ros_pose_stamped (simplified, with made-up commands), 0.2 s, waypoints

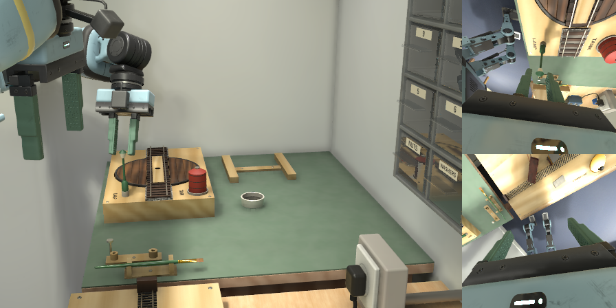R 421 -94 1119, 0 0 -100, 0 -100 0, 110. L 345 375 948, 0 -43 -90, 100 0 0, 29. Base. Camera 721 -743 1316, -13 94 -31, 99 13 0
right_pose: {position: {x: 0.4213, y: -0.0945, z: 1.1188}, orientation: {x: -1.000, y: 0.000, z: 0.000, w: 0.000}}
right_gripper: {position: 0.1100}
left_pose: {position: {x: 0.3450, y: 0.3752, z: 0.9482}, orientation: {x: 0.690, y: 0.689, z: -0.155, w: 0.156}}
left_gripper: {position: 0.0287}
base: {forward: 0.0000, left: 0.0000, turn_left: 0.000}

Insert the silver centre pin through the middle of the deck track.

right_pose: {position: {x: 0.4216, y: -0.0947, z: 1.1186}, orientation: {x: -1.000, y: 0.000, z: 0.000, w: 0.000}}
left_pose: {position: {x: 0.3508, y: 0.3408, z: 0.9629}, orientation: {x: 0.711, y: 0.679, z: -0.134, w: 0.128}}
base: {forward: 0.0001, left: 0.0001, turn_left: 0.000}
